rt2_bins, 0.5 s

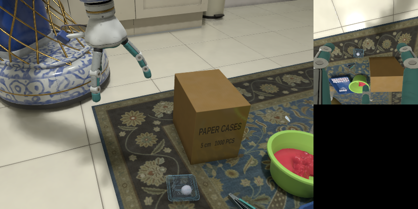R 612 -520 397, 7 3 -100, 9 100 3, 142, tips 0 -82 147, 71 41 147, -71 41 147. Camera 858 -1005 693, -22 79 -58, 96 27 0

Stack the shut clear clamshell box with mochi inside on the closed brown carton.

0 203 130 81 132 116 115 0 128 128 128 128 128 128 128 128 128
